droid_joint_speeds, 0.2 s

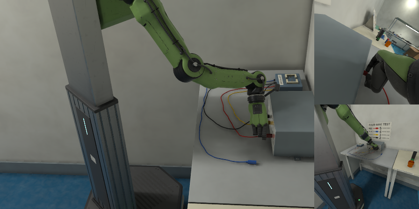R joints 4 37 60 -89 129, 294 -588 35, 2 -16 -99, -74 -67 10, 0, tips 11 36 106, 19 55 109, 7 44 63, -10 43 56. Torso joints 853. Base. Camera -704 -1389 1061, 46 69 -56, 80 -60 -9

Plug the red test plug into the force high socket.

[-0.35, -0.01, 0.46, -0.25, 0.22, 1.00, 0.000, 0.000, 0.000, 0.000, 0.000, 0.000, 0.000, 0.000, 0.000, 0.000, 0.000, 0.000, 0.000, 0.002, 0.000, 0.01]
